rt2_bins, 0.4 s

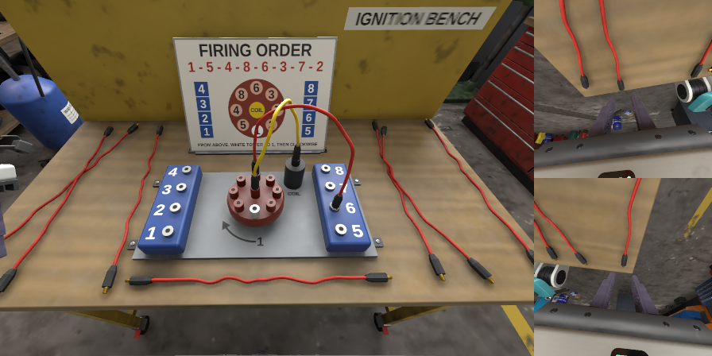R 339 -585 98, -57 0 -82, -1 -100 1, 38. L 304 533 83, -64 2 -77, -3 -100 0, 38. Base. Head 0 50. Camera 147 0 488, 64 0 -77, 0 -100 0

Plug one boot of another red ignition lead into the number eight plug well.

0 127 128 123 128 128 127 179 128 128 128 128 128 128 179 128 128 128 128 128
